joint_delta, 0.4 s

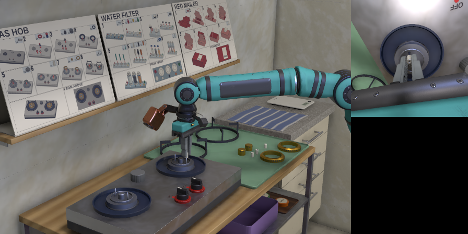R joints -33 23 72 0 85 37, 755 447 145, 0 0 -100, 8 100 0, 11. Camera -75 1906 831, 49 -81 -31, -86 -51 0

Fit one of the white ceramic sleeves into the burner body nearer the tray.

R500500512500487500489
